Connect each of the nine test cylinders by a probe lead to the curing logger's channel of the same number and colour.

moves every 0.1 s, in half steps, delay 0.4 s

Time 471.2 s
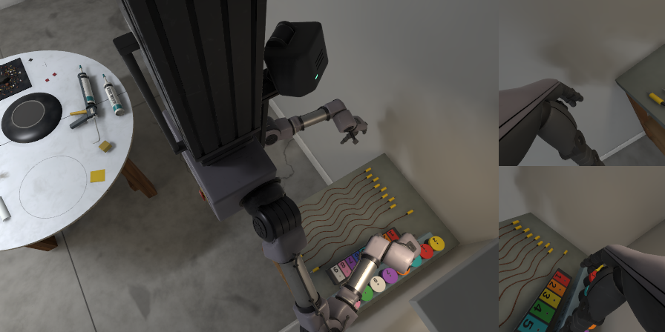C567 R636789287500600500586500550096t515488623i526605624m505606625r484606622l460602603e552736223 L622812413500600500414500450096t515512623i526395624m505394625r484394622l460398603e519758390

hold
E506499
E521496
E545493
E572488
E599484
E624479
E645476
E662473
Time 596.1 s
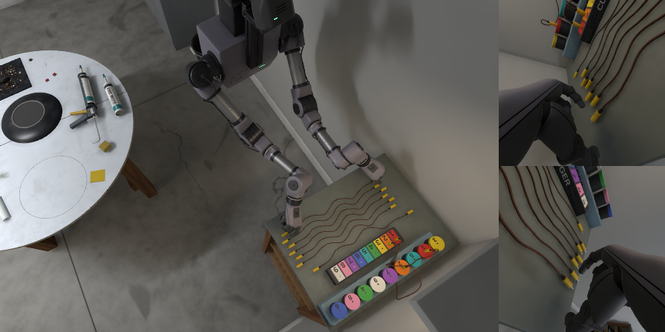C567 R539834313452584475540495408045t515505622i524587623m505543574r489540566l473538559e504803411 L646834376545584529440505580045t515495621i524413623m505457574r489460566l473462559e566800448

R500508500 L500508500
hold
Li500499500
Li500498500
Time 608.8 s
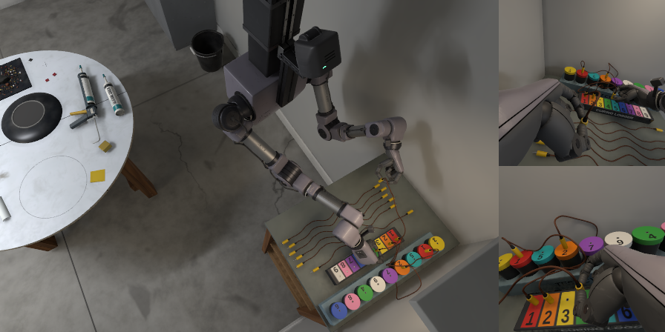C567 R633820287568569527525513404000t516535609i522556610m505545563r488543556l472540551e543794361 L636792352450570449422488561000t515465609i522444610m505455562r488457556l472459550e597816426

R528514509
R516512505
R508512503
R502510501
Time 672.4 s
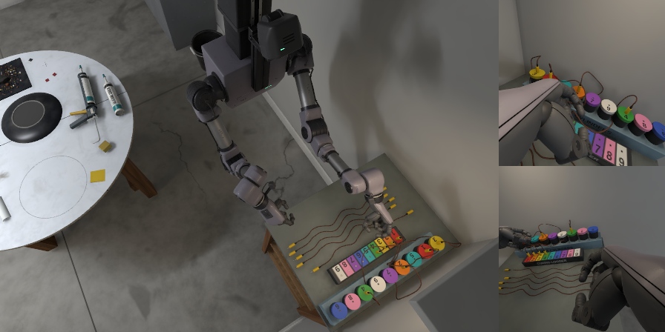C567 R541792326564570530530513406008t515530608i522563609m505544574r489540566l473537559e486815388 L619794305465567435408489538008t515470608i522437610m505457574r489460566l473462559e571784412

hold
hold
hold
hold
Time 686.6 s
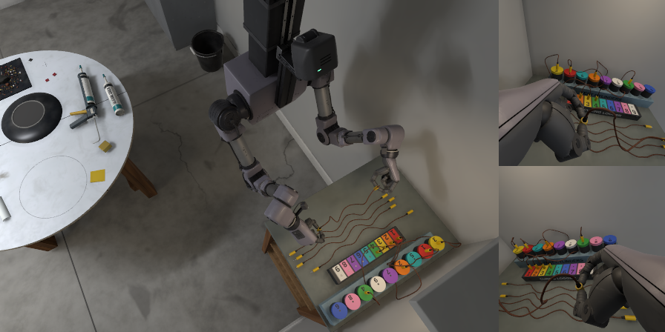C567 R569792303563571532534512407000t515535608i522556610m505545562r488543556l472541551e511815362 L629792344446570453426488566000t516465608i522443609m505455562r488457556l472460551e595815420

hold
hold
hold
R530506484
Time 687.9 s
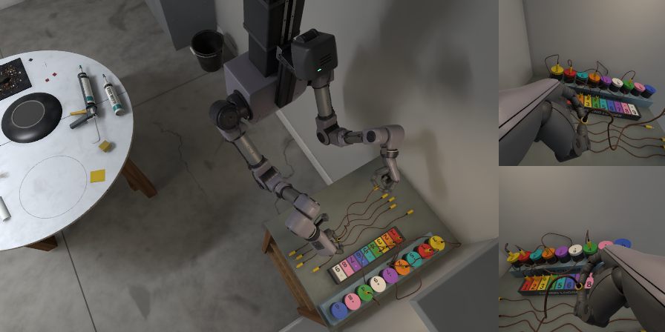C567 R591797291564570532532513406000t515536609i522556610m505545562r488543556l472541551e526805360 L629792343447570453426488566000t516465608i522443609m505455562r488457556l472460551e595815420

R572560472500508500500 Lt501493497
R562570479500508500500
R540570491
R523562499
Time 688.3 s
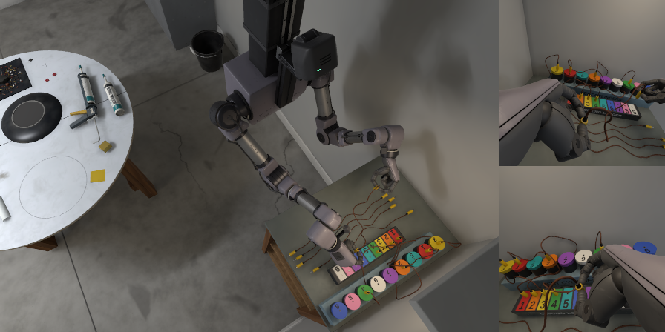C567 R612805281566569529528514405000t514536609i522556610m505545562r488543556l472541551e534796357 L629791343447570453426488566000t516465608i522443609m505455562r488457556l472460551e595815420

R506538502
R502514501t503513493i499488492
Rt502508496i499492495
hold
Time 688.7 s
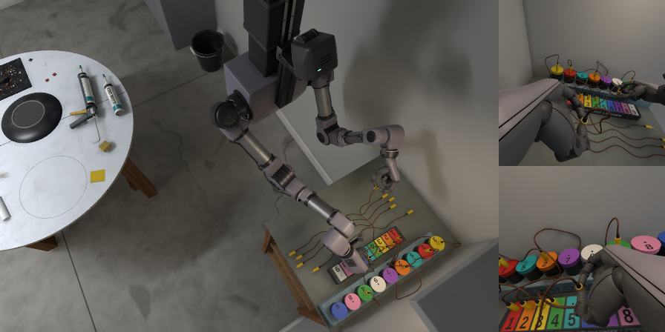C567 R621817279567569528525514404000t514536609i522556610m505545562r488543556l472541551e536792356 L629791343447570453426488566000t515464608i522443609m505455562r488457556l472460551e595815420

hold
hold
hold
R501498503
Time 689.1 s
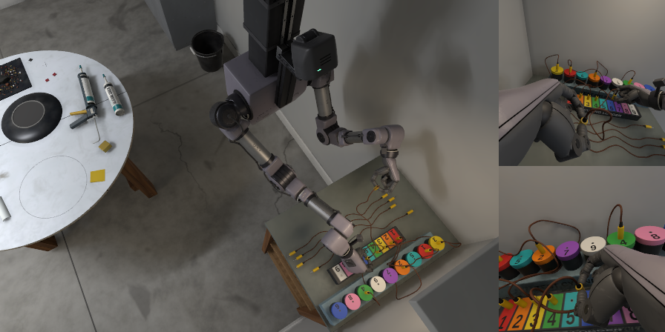C567 R621821279567569527524514404000t514536609i522556610m505545562r488543556l472541551e536793356 L629791343447570453426488566000t515465608i522443609m505455562r488457556l472460551e595815420

hold
hold
hold
hold
R512506503
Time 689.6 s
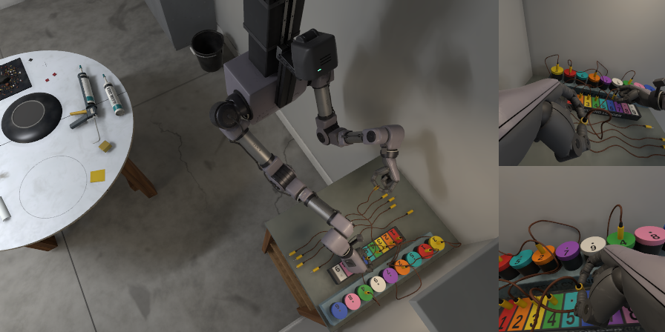C567 R621820279567569527524514404000t514536609i522556610m505545562r488543556l472541551e536793357 L629791343447570453426488566000t515465608i522443609m505455562r488457556l472460551e595815420

R524512507
R530514509501500498500
R530514509
R522514507
R514514505
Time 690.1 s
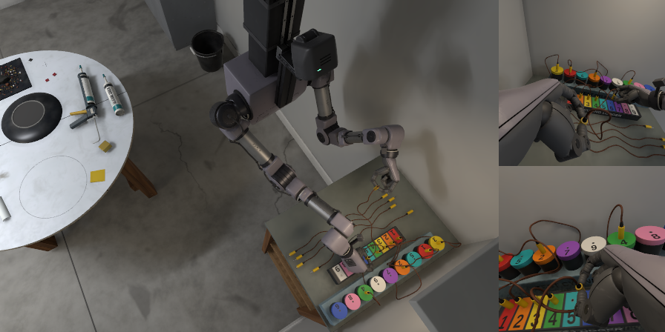C567 R623821280567569527524514404000t514536609i522556610m505545562r488543556l472541551e537792357 L629792343447570453426488566000t515465608i522443609m505455562r488457556l472460551e595815420

R504512501
R502510501
R500508500
R500508500
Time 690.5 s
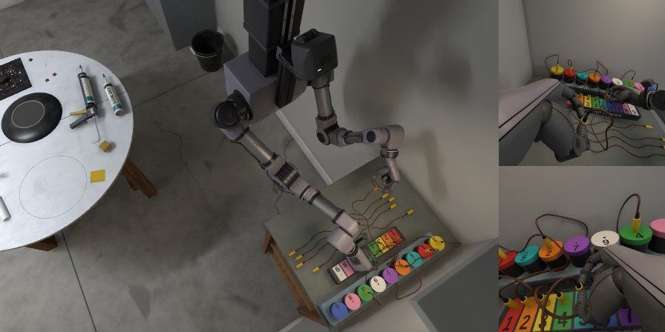C567 R629825281567569528525514404000t514536609i522556610m505545562r488543556l472541551e540789356 L629791343447570453426488566000t515465608i522443609m505455562r488457556l472460551e595815420

R498506499
R497506501
hold
hold
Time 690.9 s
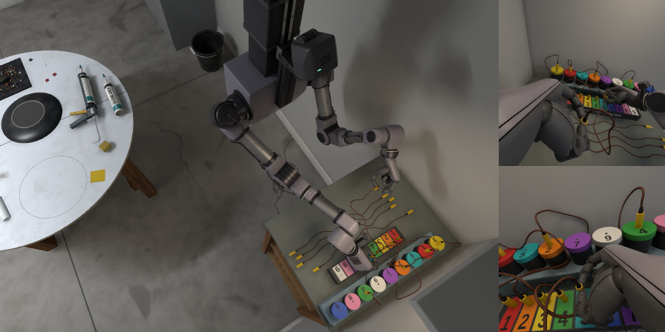C567 R629826281567568527525514404000t514536609i522556610m505545562r488543556l472541551e540788356 L629791343447570453426488566000t515465608i522443609m505455562r488457556l472460551e595815420

Rt502510495i499490494
Rt502512494i499489493
Rt503516492i499485491
Rt504523487i498479485m500500501r500500501l500499501
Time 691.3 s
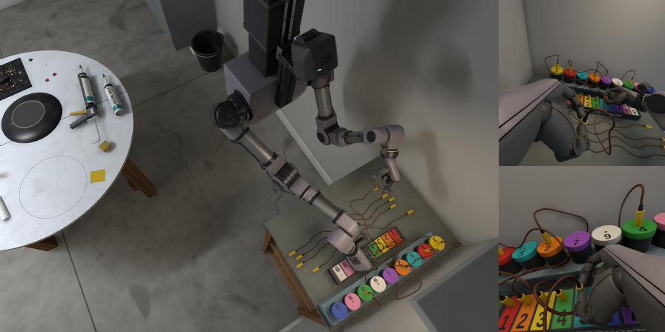C567 R629827281568568527524514404000t515536609i522556610m505545562r488543556l472541551e539789356 L629791343447570453426488566000t515465608i522443609m505455562r488457556l472460551e595815420

R500502500t505527482i498476480
R500506500t506527482i498475480
R499508502i498475479
R499510502m500500499r500500499l500501499
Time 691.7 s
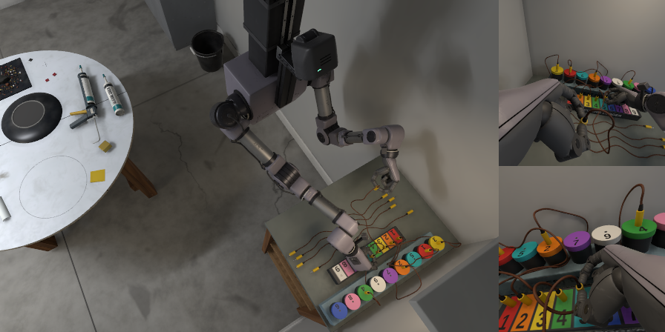C567 R629827281567569527524514404000t515536609i522556610m505545562r488543556l472541551e539789356 L629791343447570453426488566000t515465608i522443609m505455562r488457556l472460551e595815420

R499510502t507527482
R497512501
R496512502
R498512503
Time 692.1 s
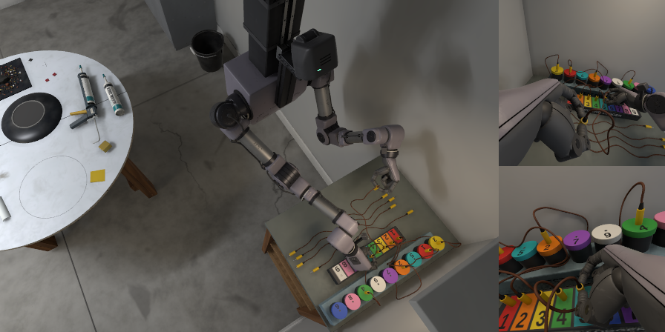C567 R629828282568568527524514404000t513536608i522556611m505545563r488543556l472540552e539789357 L629791343447570453426488566000t515465608i522443609m505455562r488457556l472460551e595815420

R499514502
R496516502
R495518504
R495520504
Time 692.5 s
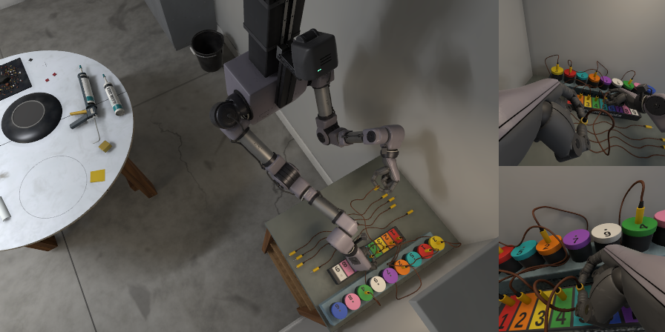C567 R629828282568568527524514404000t513536608i522556611m505545562r488543555l472541551e539789357 L629791343447570453426488566000t515465608i522443609m505455562r488457556l472460551e595815420

R495522504
R495520504
R494520506
R494522506
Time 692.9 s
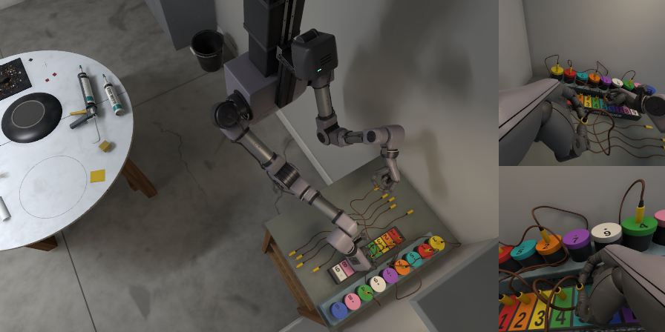C567 R629829282568568527524514404000t513536608i522556611m505545562r488543555l472541551e539790357 L629791343447570453426488566000t515465608i522443609m505455562r488457556l472460551e595815420

R494524506
hold
R495518504
hold
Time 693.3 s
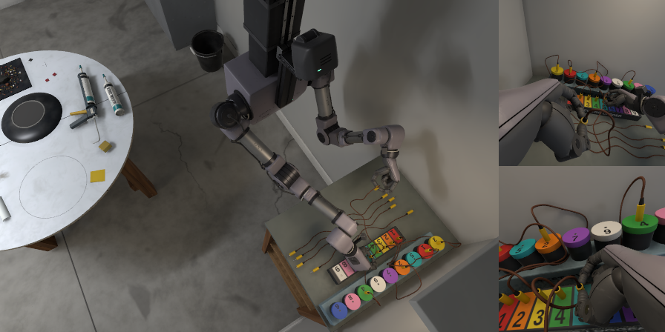C567 R629829282568568527524513404000t514536608i522556611m505545562r488543555l472541551e539790357 L629791343447570453426488566000t515465608i522443609m505455562r488457556l472460551e595815420

R495516504
hold
hold
R497508501t506525484i498477482m500500501r500500501l500499501
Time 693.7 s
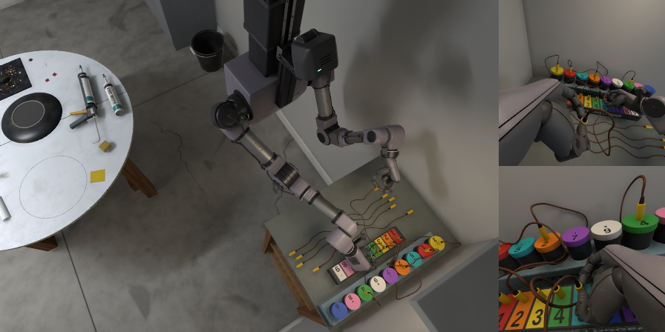C567 R629830281568569527525513404000t513536609i522556610m505545562r488543555l472541550e539789357 L629791343447570453426488566000t515465608i522443609m505455562r488457556l472460551e595815420

R499502497t504514492i499488491m500499505r500499505
R499500497t502499499i500502498m500498510r500497507l501497505
R498498496t502494500i501507499m500500508r500499506l501498508
R484488492t502493500i501508499m500500506r500499506l500499509
R468476486t502493500i501507501m500500504l500500507
R452452485501498498500t500497500i500502501r500499503l500500503
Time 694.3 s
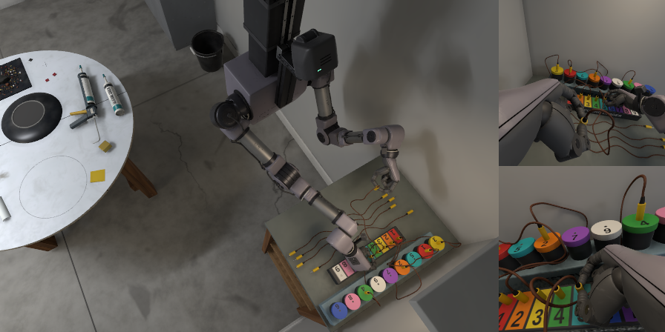C567 R629830281567569527524514404000t513536609i522556610m505544565r488542558l472540551e539788356 L629792343447570453426488566000t515465608i522443609m505455562r488457556l472460551e595815420

R446434487t500499500l500499500
R435428497500496500500t500501500i500499500l500500499
R427432511499494502500t500501500
R421440524499494502500
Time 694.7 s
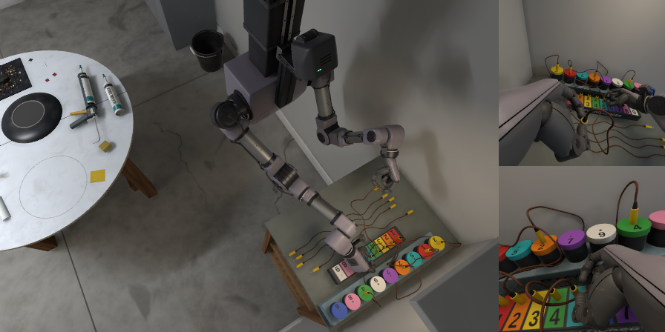C567 R624826279567569527524514404010t516529608i522564609m505544574r489540565l473538560e536792356 L629791343446570453426488566000t515465608i522443609m505455562r488457556l472460551e595815419

R417446530500494500500
R417452538500494500500
R415454544500492500500
R414458548500492500500
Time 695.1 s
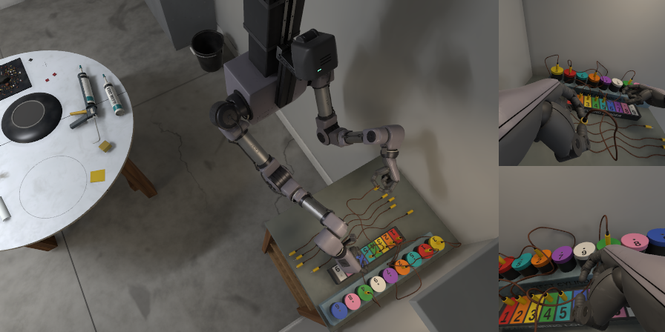C567 R610812280566569528527514405009t516529608i522563610m505543575r489540566l473537560e530800358 L629791343446570453426488566000t515465608i522443609m505455562r488457556l472460551e595815420

R416462549500494500500
R418464550500494500500
R419466552499494502500
R428470546
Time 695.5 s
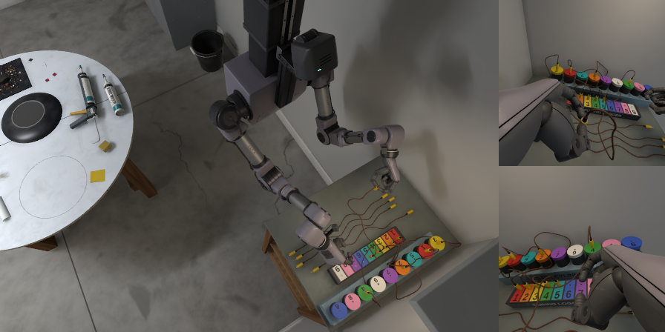C567 R590801289565569530531513406009t516530608i522563610m505543575r489540566l473537560e522809361 L629791343446570453426488566000t515465608i522443609m505455562r488457556l472460551e595815420

R444476537500496500500
R469486520
hold
hold
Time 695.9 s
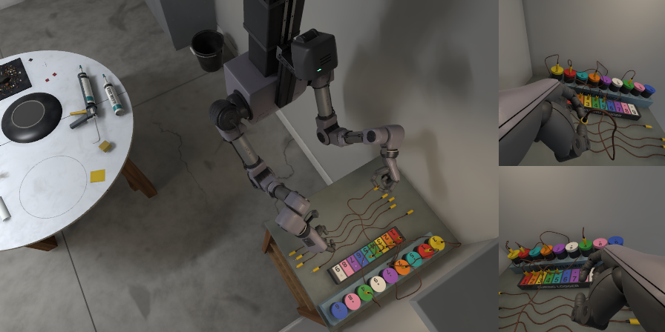C567 R575794299564570531533511406009t516530608i522563610m505543575r489540566l473537560e513815363 L629791343446570453426488566000t515465608i522443609m505455562r488457556l472460551e595815420

hold
hold
B507500500
B518499500
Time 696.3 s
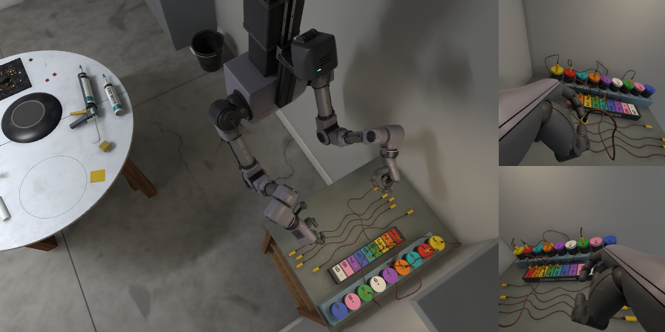C567 R569792303564570532534511407009t516530608i522563610m505543575r489540566l473537560e510816363 L629791343447570453426488566000t515465608i522443609m505455562r488457556l472460551e595815420

R502498497 B524498500
B518499500
hold
hold
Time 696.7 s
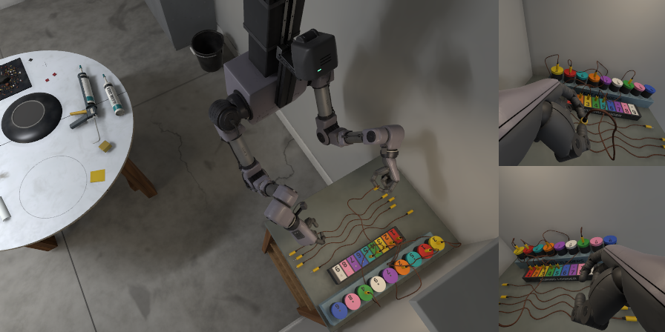C567 R569792302564570532534512407009t516530608i522563610m505543575r489540566l473537560e512816360 L630792343446570453426488566000t515465608i522443609m505455562r488457556l472460551e597815417

hold
hold
hold
hold
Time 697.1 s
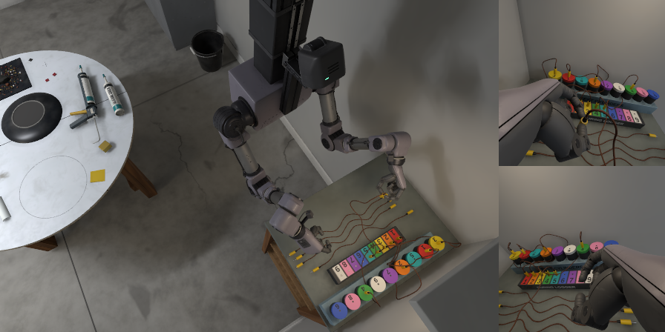C567 R573792296564570532534512407009t516530608i522563610m505543575r489540566l473537560e514816356 L633791336446570453426488566000t515465608i522443609m505455562r488457556l472460551e599815413

hold
hold
L520494470500490500500
L542490442499480502500
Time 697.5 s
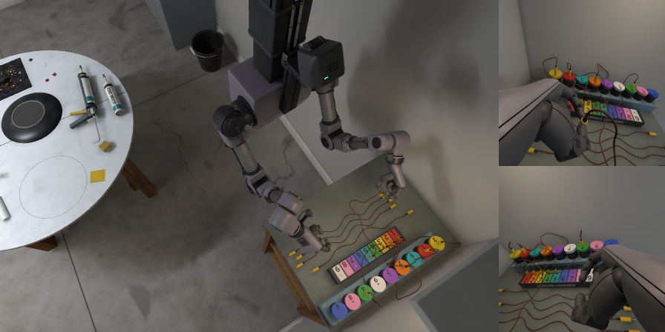C567 R573792296564570532534512407009t516530608i522563610m505543575r489540566l473537560e514816356 L633791337447570453426488566000t515465608i522443609m505455562r488457556l472460551e599815413

L554484423497476501500i499508495
L559484417497472501500t502491497i499510494
L558486414497470501500t502490496i499511493
L558490414498468499500t503488495i499512492
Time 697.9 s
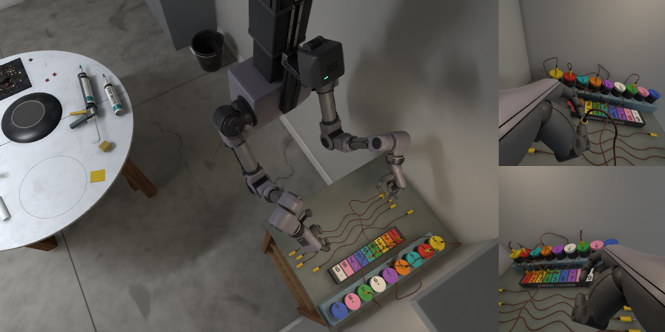C567 R573792296564570532534512407009t516530608i522563610m505543575r489540566l473537560e514816356 L637791331449570449422487561000t515464608i522443609m505455562r488457556l472460551e599813409

L558494414498466499500t503486493i499514490
L557498413496466499500t503484492i499515489
L553506415496464499500
L549516420498462499500i499516489
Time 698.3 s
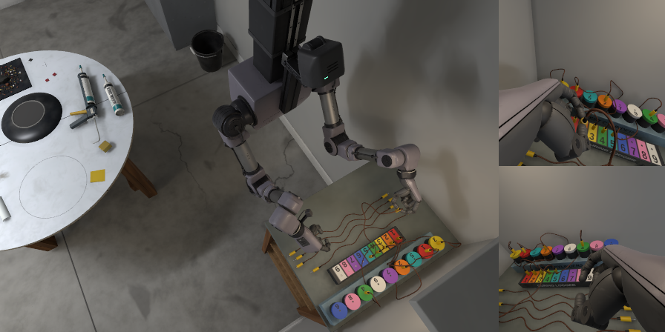C567 R573792296564570532534512407009t516530608i522563610m505543575r489540566l473537560e514816356 L648788315458568440413487547000t515465608i522444609m505455562r488457556l472460551e601803398

L542534427498460499500t504484492
L533550438496462499500
L515560460497476498500
L504562476498488499500
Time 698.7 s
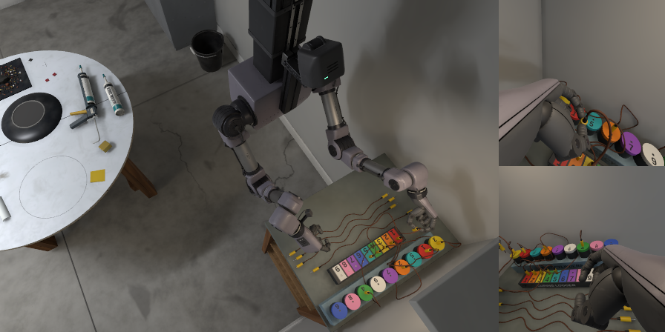C567 R573792296564570532534512407009t516530608i522563610m505543575r489540566l473537560e514816356 L662789295476567430403487521000t515464608i522444609m505455562r488457556l472460551e602792389

L500538490
L499514497t503488494i499512492
Lt502493497i499508495
hold
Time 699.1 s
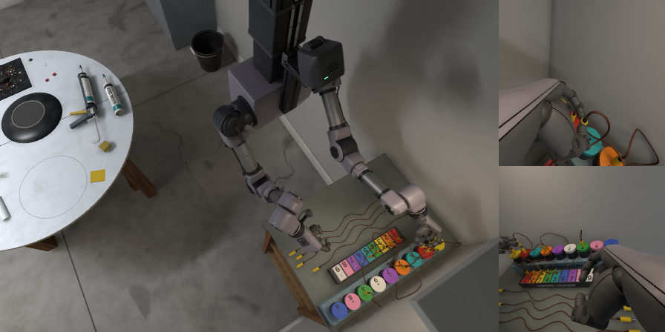C567 R573792296564570532534512407009t516530608i522563610m505543575r489540566l473537560e514816356 L667799286489567426401488505000t515464609i522444609m505455562r488457556l472460551e600788386

hold
hold
L502500501
L501500503
